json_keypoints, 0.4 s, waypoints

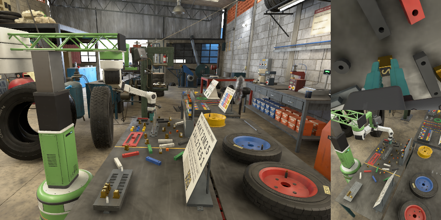R 520 524 32, 0 0 -100, 26 96 0, 18. Base. Camera 742 -1265 588, -5 97 -25, 100 5 1
{"arm": {"points": [519.7, 524.3, 152.5, 514.9, 505.8, 32.5, 524.7, 542.1, 32.4]}, "base": [0.0, 0.0, 0.000]}

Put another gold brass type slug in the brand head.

{"arm": {"points": [520.0, 519.6, 185.0, 517.0, 509.8, 65.0, 523.3, 528.8, 65.0]}}
